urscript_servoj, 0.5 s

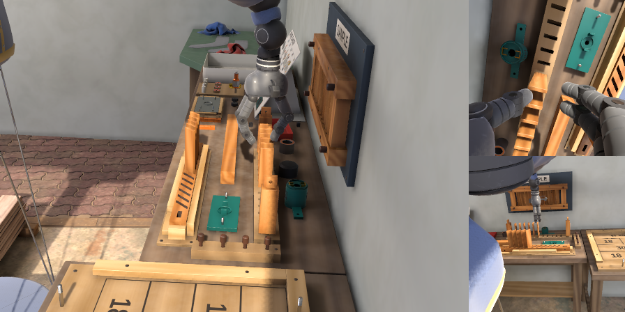R joints 102 18 -122 72 -66 20 -48, 934 -132 166, -1 1 -100, -98 -22 1, 42, tips 0 -33 176, 15 31 178, -15 32 178. Torso joints 819. Base. Camera 909 -1468 698, -3 91 -41, 100 5 4
servoj([1.7762, 0.3141, -2.1363, 1.2570, -1.1454, 0.3469, -0.8341])
rq_move(185)
set_thumb([0.000, -0.033, 0.176])
set_index([0.015, 0.031, 0.178])
set_middle([-0.015, 0.032, 0.178])
set_torso([0.819])
set_base([0.000, 0.000, 0.0000])

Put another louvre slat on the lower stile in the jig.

servoj([1.7399, 0.2811, -2.1931, 1.1977, -1.0718, 0.3478, -0.8983])
rq_move(186)
set_thumb([0.000, -0.032, 0.176])
set_index([0.015, 0.031, 0.177])
set_middle([-0.015, 0.031, 0.178])
